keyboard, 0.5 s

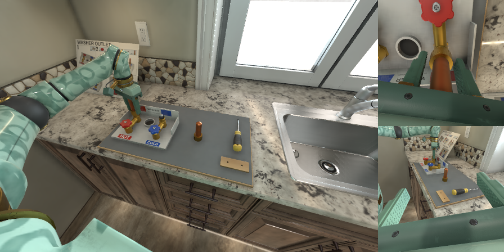R 376 205 63, -77 7 64, 59 -31 75, 110. L -243 378 502, 1 100 1, -84 0 55, 44. Base. Camera 471, 0 69 72, 100 0 0

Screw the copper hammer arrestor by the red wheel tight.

L> e44 x44
